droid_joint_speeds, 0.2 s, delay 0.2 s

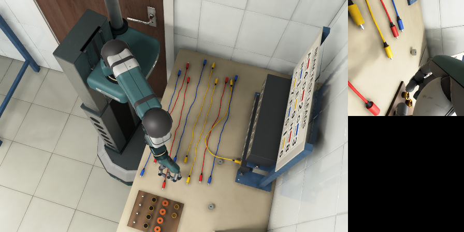R joints 34 74 124 -67 -52, 397 -244 888, 4 -59 -81, 100 9 -2, 13, tips 18 27 106, 17 67 107, 7 44 74. Torso joints 877. Base. Camera 575 -499 2420, -18 33 -93, 88 47 -1

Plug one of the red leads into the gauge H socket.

[0.03, 0.06, -0.06, -0.02, 0.01, 0.87, 0.000, 0.000, 0.000, 0.000, 0.000, 0.000, 0.000, 0.000, 0.000, 0.000, 0.000, 0.000, 0.00]
